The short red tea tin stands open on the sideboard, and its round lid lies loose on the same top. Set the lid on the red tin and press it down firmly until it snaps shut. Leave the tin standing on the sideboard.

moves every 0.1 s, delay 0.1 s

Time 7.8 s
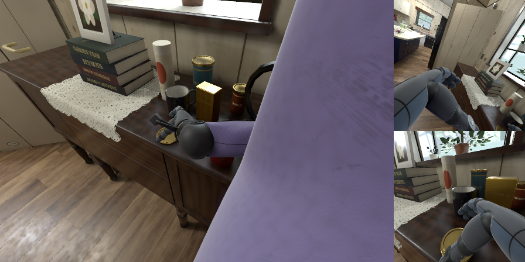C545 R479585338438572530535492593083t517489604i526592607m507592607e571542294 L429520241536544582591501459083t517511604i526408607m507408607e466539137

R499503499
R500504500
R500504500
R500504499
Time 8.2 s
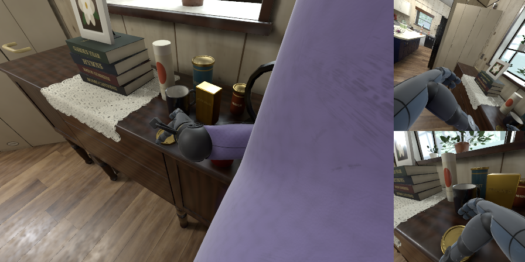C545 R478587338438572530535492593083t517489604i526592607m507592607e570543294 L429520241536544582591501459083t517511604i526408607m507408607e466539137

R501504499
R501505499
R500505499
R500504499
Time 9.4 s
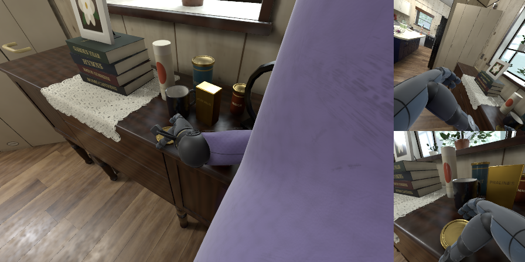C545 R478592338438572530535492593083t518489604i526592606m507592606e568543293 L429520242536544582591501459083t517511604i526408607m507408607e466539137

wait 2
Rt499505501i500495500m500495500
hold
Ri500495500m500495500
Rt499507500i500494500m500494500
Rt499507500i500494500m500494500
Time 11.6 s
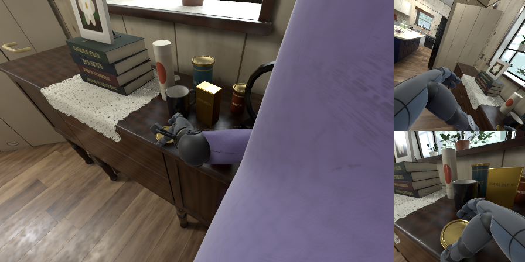C545 R478590338438573530535492593071t518496606i526582606m507582606e569543293 L429520242536544582591501459083t517511604i526408607m507408607e466538137

R507470496499500498500
R515468491
R523469487499499498500
R531476483499500497500
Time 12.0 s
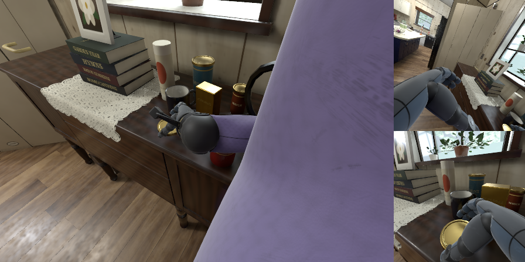C545 R482578336440575529535492593071t518496606i526582606m507582606e574542294 L429520241536544582591501459083t517511604i526408607m507408607e466539137

R535482482499500497500
R536488480499500498500
R536491480499500498500
R537494480499500498500
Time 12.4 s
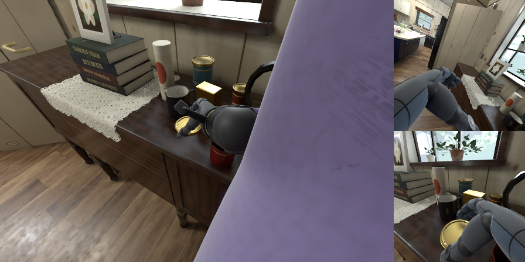C545 R497571328443578527535493593071t518496606i526582606m507582606e588538292 L429520241536544582591501459083t517511604i526408607m507408607e466539137

R537496481499500498500t498517501
R532498483e528482496
R527499486500500499500
R520500489
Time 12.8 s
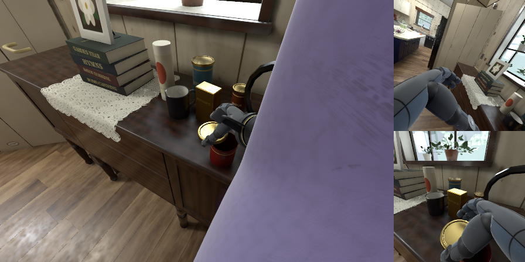C545 R512570321445579526535493593071t518496605i526582606m507582606e601530289 L429520242536544582591501459083t517511604i526408607m507408607e466539137

R513500492
R507500496
hold
hold
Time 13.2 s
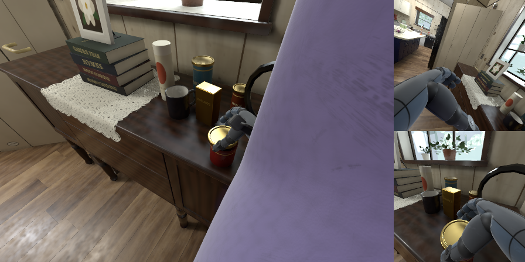C545 R517570318446580527535493593071t518496605i526582606m507582606e607526288 L429520242536544582591501459083t517511604i526408607m507408607e466539137

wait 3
R500500499
hold
hold
R501499499
hold
hold
R502501501
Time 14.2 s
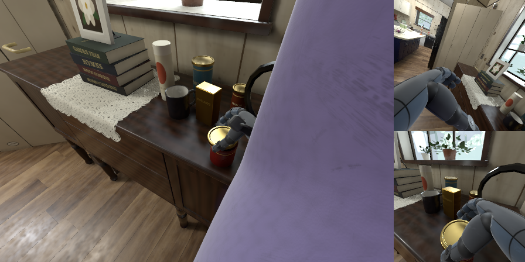C545 R517571318446580526535493593071t518496605i526582606m507582606e607526288 L429520242536544582591501459083t517511604i526408607m507408607e466539137

R503503503500500499500
R502504502
R501504500
R502502499
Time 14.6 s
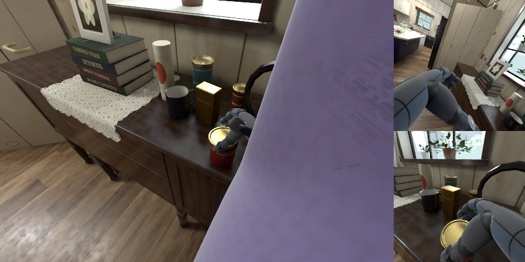C545 R517572319446580526535492593071t518496605i526582606m507582606e607526288 L429520242536544582591501459083t517511604i526408607m507408607e466539137

R503501498
R504500498
R503500498
R502499499
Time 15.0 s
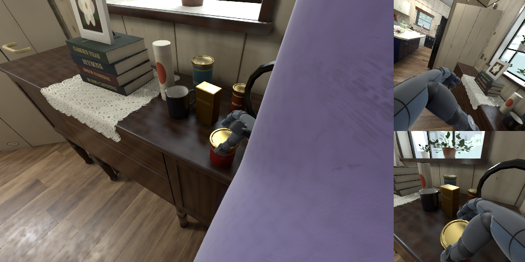C545 R518573318447580526535492593071t518496605i526582606m507582606e607526288 L429520242536544582591501459083t517511604i526408607m507408607e466539137

R502500499
R502500499
R502500499500500501500
R502501499501500504500
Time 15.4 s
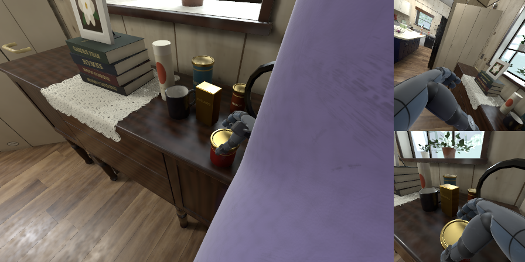C545 R519574318446580526535493593071t518496605i526582606m507582606e608526288 L429520242536544582591501459083t517511604i526408607m507408607e466539137

R503502499503500506500
R503502498503500506500t497517501
R502501498503500506500
R501501499
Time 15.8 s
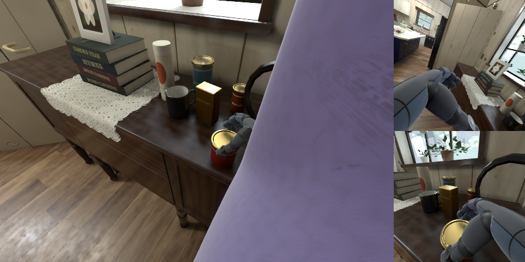C545 R519575318440575529535492593071t517496605i526582606m507582606e609525286 L429520242536544582591501459083t517511604i526408607m507408607e466539137

hold
hold
R501498499t499508501i500494500m500497500
R501497499t500499500i500499500m500499500
R500496499t500498500i500502500m500502500
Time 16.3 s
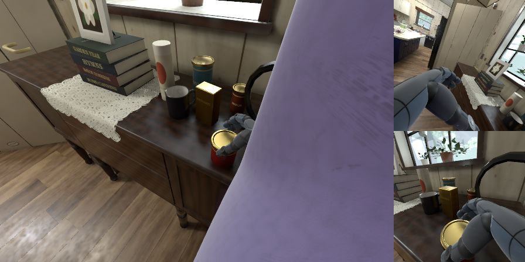C545 R519575318439573530536492593071t517495605i526582606m507582606e610524286 L429520242536544582591501459083t517511604i526408607m507408607e466539137

R500495500t500497500i500504500m500504500
R501494500t500494499i500509500m500509500
R501492498m500509500
R499491492500498500500t500498499m500506500
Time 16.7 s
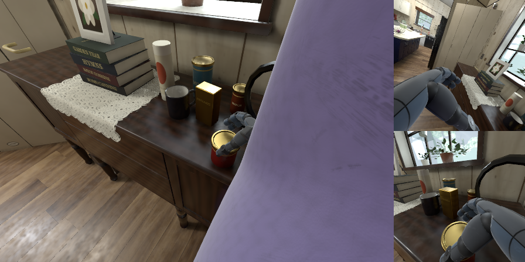C545 R519573318439573530536492593080t517491605i526587606m507587606e610524286 L429520242536544582591501459083t517511604i526408607m507408607e466539137

R497491485500496500500m500502500
R495495480500495500500
R494498477500495500500
R495502479500496501500
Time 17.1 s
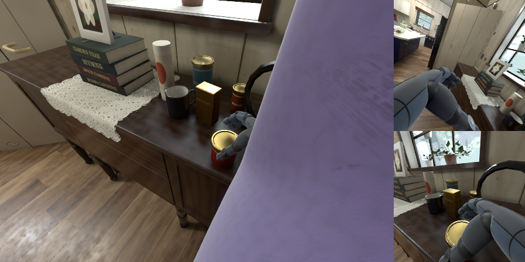C545 R518570313437573527531492595083t517489604i526592606m507592606e611523285 L429520242536544582591501459083t517511604i526408607m507408607e466539137

R496505484500496501500
R498507490
R500507496500499500500
R500508499
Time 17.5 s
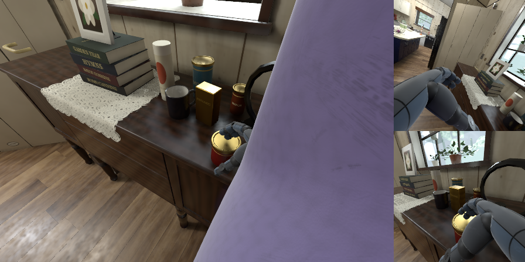C545 R516572306435573523526492596083t517489604i526592606m507592606e610525282 L429520242536544582591501459083t517511604i526408607m507408607e466539137

R501510499
R501512500
R502513501m500498501
R502512501
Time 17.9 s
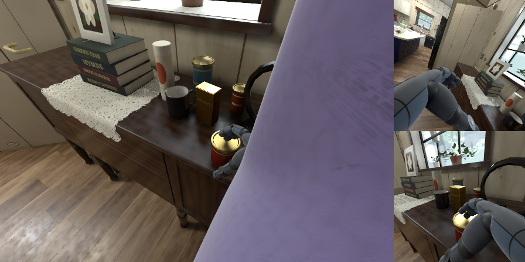C545 R515574306435572526525489596083t517489604i526594605m507594605e609526282 L429520242536544582591501459083t517511604i526408607m507408607e466539138

Rm500496502
Rm500495502
hold
Rm500494502
hold
Rm500493503
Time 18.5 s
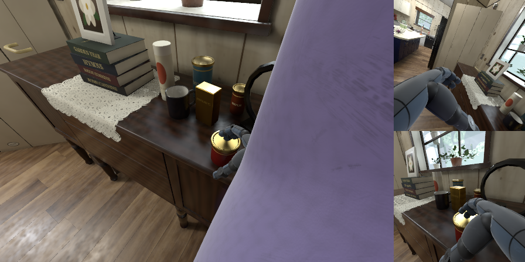C545 R515574306436572527525487596083t517489604i526594606m507594606e609526281 L429520242536544582591501459083t517511604i526408607m507408607e466539138

Rm500492503
hold
Rm500491503
hold
hold
Rm500490504
hold
hold
Rm500489503
hold
hold
Rm500489503
hold
Rm500488503
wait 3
Rm500487503
hold
hold
R501504500
R502496500m500487503
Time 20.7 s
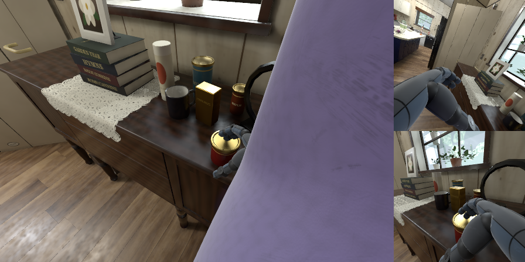C545 R516574306436572527526486596083t517489604i526593606m507593606e609526281 L429520242536544582591501459083t517511604i526408607m507408607e466539138

R503487501496500503500m500487503
R505477502499500506500
R513469504501500508500m500501500
R521466506503500509500m500504499
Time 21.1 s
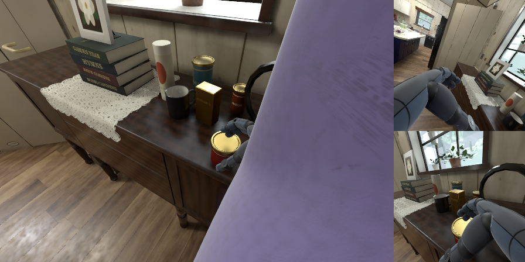C545 R517567306432569526526490596082t517489604i526587608m507587608e612523282 L429520242536544582591501459083t517511604i526408607m507408607e466539137

R528468508504500509500m500505499
R531473509504500509500
R528481509503500508500e518463515
R521488507502501506500e511473512
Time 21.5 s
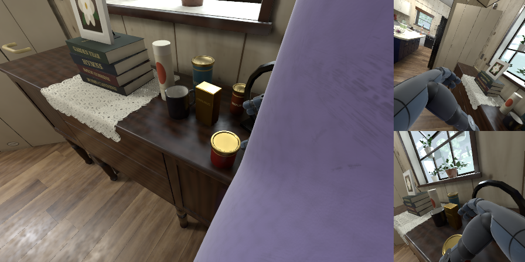C545 R529554310424558529528489595083t517489604i526591607m507591607e622507288 L429519242536544582591501459083t517511604i526408607m507408607e466539137

R512493503
R502499500500500501500
R502498500
hold
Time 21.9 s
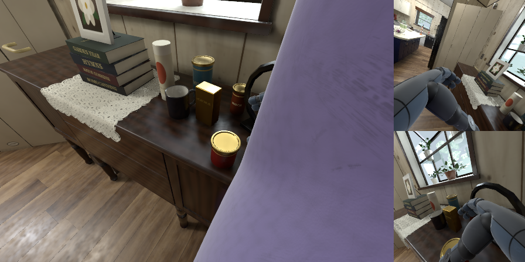C545 R530553311423556529528489595083t517489604i526592607m507592607e624503290 L429519242536544582591501459083t517511604i526408607m507408607e466539137

hold
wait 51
R492499500
R484499501
R481499501
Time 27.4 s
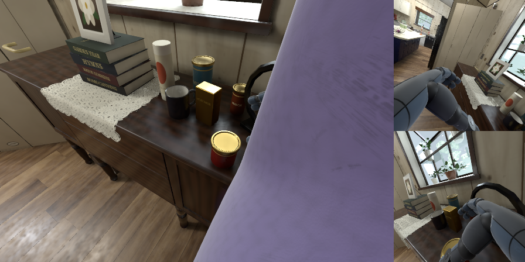C545 R529553311423556529528489595083t517489604i526592607m507592607e623505289 L429519242536544582591501459083t517511604i526408607m507408607e466539137

R484499500
R491499500
hold
hold
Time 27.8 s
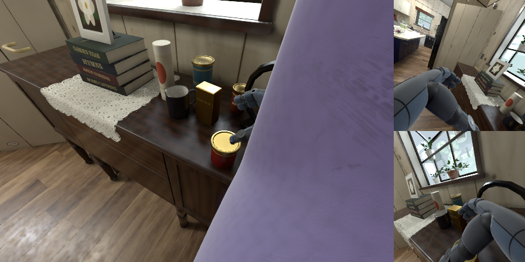C545 R522553312423556529528489595083t517489604i526592607m507592607e620511288 L429519242536544582591501460083t517511604i526408607m507408607e466539137

hold
hold
R500498499
hold
hold
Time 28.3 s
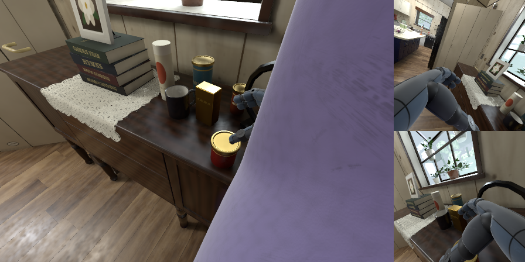C545 R522552312423556529528489595083t517489604i526592607m507592607e620511288 L429519242536544582591501459083t517511604i526408607m507408607e466539137

hold
hold
hold
hold
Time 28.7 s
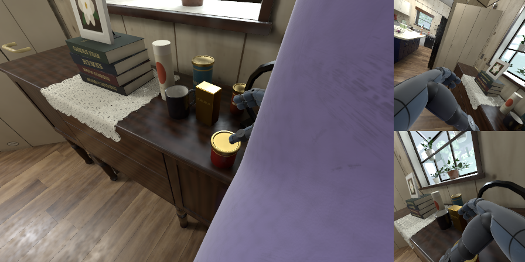C545 R522552312423556529528489595083t517489604i526592607m507592607e620511288 L429519242536544582591501459083t517511604i526408607m507408607e466539137

hold
hold
hold
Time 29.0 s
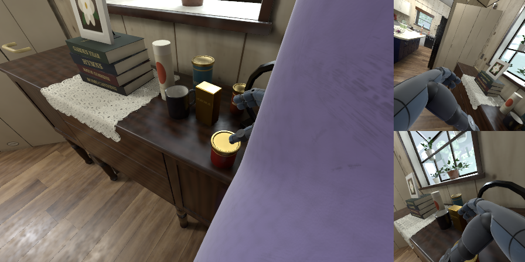C545 R522552312423556529528489595083t517489604i526592607m507592607e620511288 L429519242536544582591501459083t517511604i526408607m507408607e466539137

hold
hold
hold
hold
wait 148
done
